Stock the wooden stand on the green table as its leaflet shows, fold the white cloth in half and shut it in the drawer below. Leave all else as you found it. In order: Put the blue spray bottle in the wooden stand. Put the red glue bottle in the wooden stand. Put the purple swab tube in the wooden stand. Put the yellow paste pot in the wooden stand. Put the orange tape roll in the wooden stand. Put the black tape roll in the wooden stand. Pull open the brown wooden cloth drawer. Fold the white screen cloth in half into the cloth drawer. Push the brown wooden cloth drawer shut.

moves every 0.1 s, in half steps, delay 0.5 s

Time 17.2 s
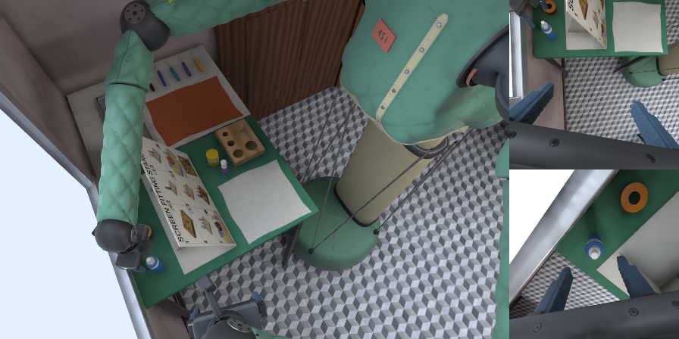C561 R421735312500600500511500599064e437626427 L485680273490591539597500524110e611662229

R499510504
R501526504e511528478
R501546504e514540473
R501562504e518554468
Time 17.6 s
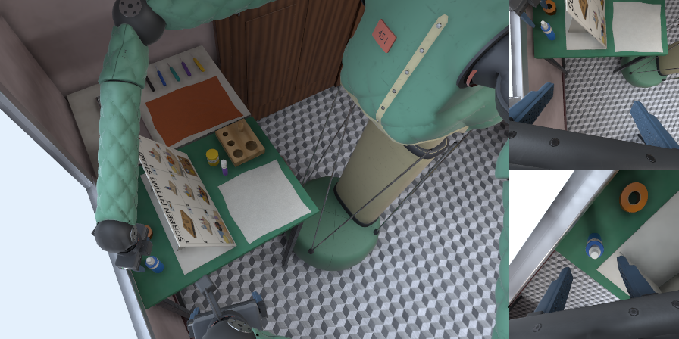C561 R421735312500600500511500599064e437623426 L485680273490591539597500524110e611662229

R501570504e520560466
R501572502e523562465
R501560504e522556469
R503544503e521546473
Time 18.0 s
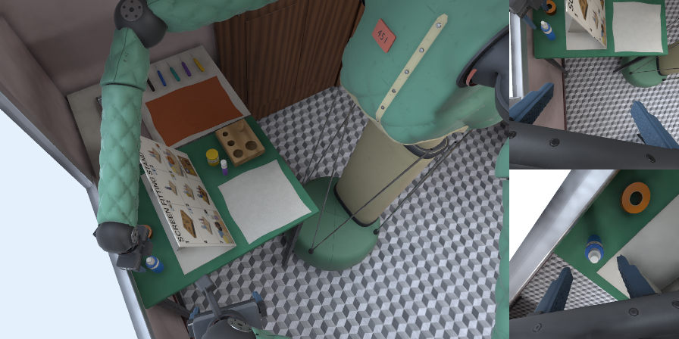C561 R421741312500600500511500599064e438626424 L485680273490591539597500524110e611662229

R501530502
R503522503
R501508504
hold
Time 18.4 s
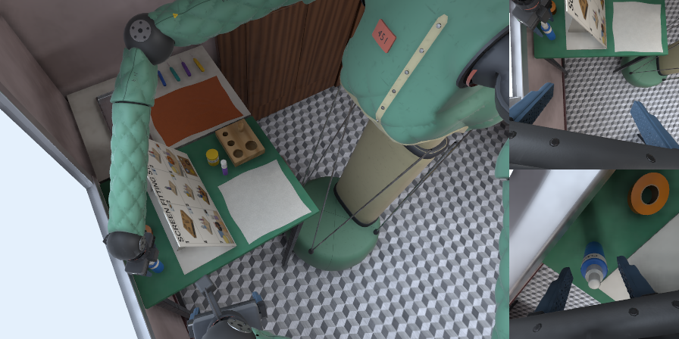C561 R421757312500600500511500599064e441636420 L485681273490591539597500524110e611662229

hold
hold
R501498502500500500460
R501498502500500500460
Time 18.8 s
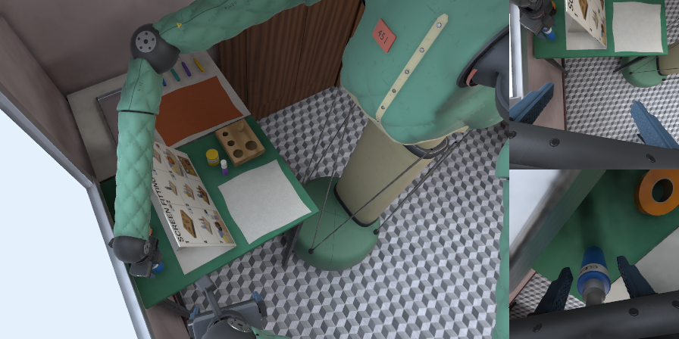C561 R421762312500600500511500599064e443639419 L485680273490591539597500524110e611662229

R501496502500500500460
R501496502500500500460
R501496502500500500490
R501496502500500500490
R501484502500500500490
R501464502
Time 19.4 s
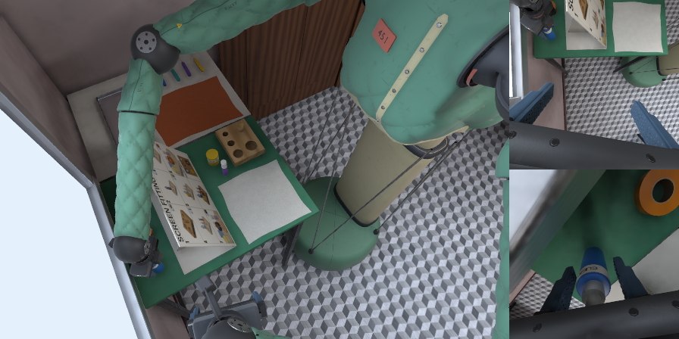C561 R421762312500600500511500599035e443639419 L485680273490591539597500524110e611662229

R499438502e496476501
R501412502e490458505
R501398502e489452503
R501392502500500500500e489450507
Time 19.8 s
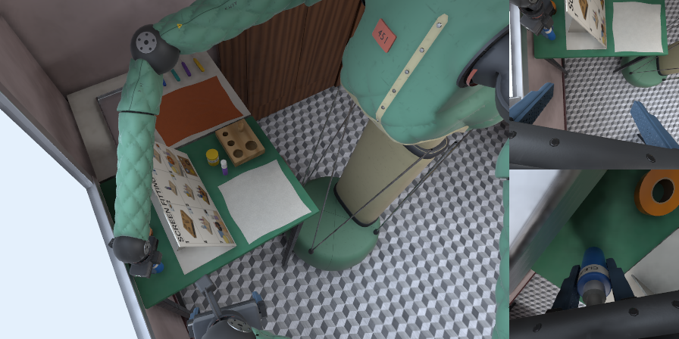C561 R421761312500600500511500599035e442639419 L485680273490591539597500524110e611662229

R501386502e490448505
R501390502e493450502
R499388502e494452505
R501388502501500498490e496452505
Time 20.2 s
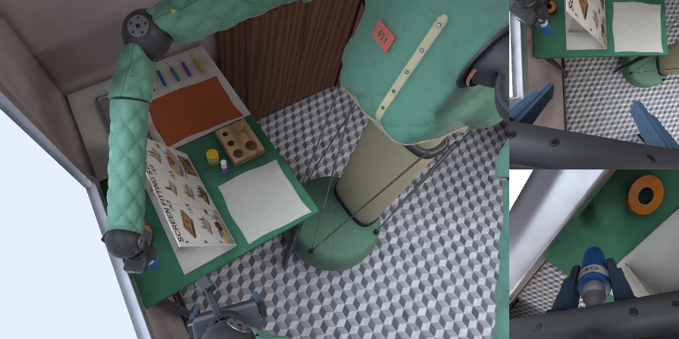C561 R421745312500600500511500599035e439628423 L485680273490591539597500524110e611662229

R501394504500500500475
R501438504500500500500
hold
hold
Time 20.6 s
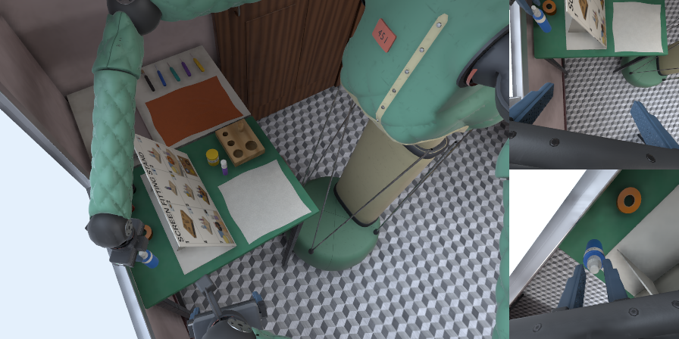C561 R421721312500600500511500599025e436614428 L485680273490591539597500524110e611662229

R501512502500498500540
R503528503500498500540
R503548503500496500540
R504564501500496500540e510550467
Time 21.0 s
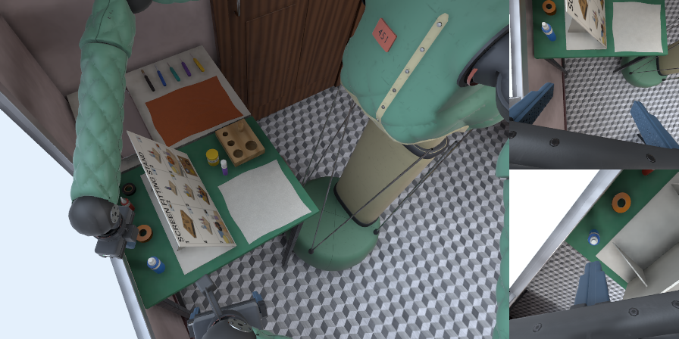C561 R421707312500600500511500599000e435606431 L485680274490591539597500524110e611662229

R506574502500494500539e512554468
R506582500500494500500e514562467
R504578499499494502500e515562463
R504570499499494502500e516558467
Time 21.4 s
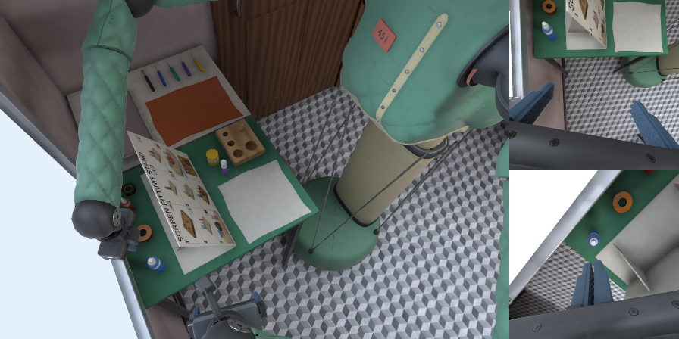C561 R421713312500600500509500600025e435610430 L485680273490591539597500524110e611662229

R503552503498496499500e513548470
R503536505498496499500
R501514502
hold
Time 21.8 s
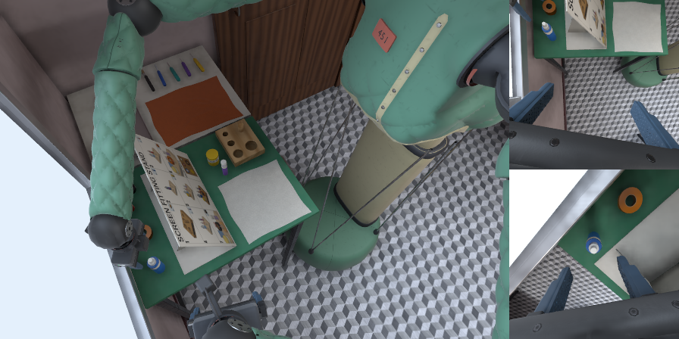C561 R422729312500600500505500600064e436617427 L485680273490591539597500524110e611662229

hold
hold
R501514502
R501532504
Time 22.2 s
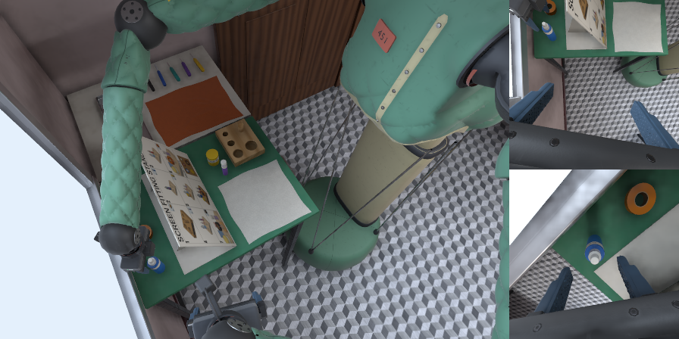C561 R422740311500600500501500600064e438625424 L485680273490591539597500524110e611662229

R501554504
R501570504e522558463
R503568505
R501552502
R501538502
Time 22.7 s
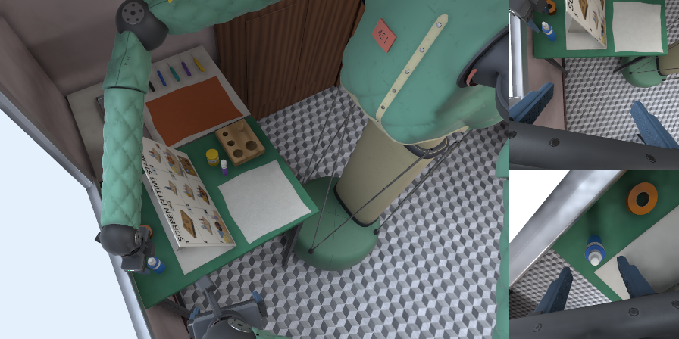C561 R422743311500600500501500600064e439628423 L485680273490591539597500524110e611662229

R501524502
R501510502
hold
hold
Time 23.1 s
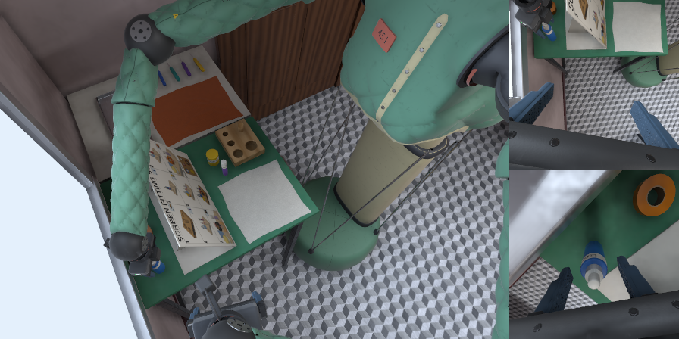C561 R422757312500600500502500600064e442637420 L485680273490591539597500524110e611662229

R501496504500500500460
R501498504500500500460
R501498502500500500460
R501496502500500500460
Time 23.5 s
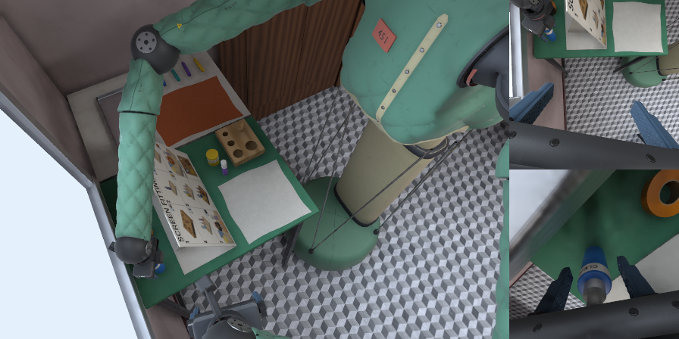C561 R422762311500600500501500600064e443640419 L485680273490591539597500524110e611662229

R501496502499500502463
hold
R501492502500500500500
R501474502
R501452502e498484491
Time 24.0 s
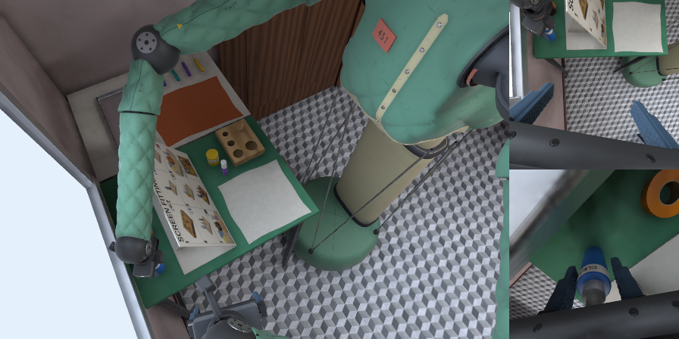C561 R422762312500600500501500600035e443640419 L485680273490591539597500524110e611662229

R501424502e492464500
R501402502e488454505
R501394502e489454503
R499388504e490450505
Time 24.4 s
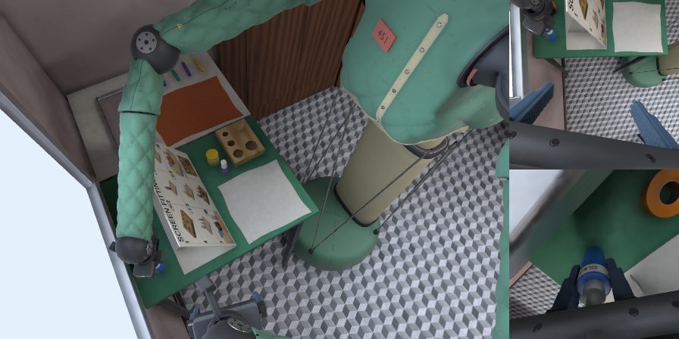C561 R422762312500600500501500600035e442639420 L485680273490591539597500524110e611662229

R501388502e492450506
R501390502e494454507
R501390502e495454503
R501390502e497452503
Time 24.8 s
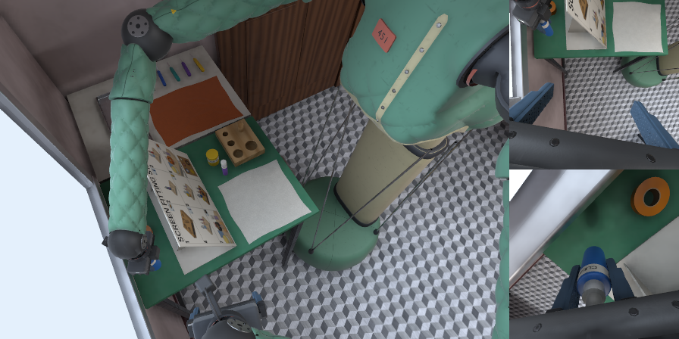C561 R422745312500600500501500600035e438626424 L485680273490591539597500524110e611662229

R502388507e497452503
R507392512e498454506
R519404533e496460528
R533418558500498500500e494462548
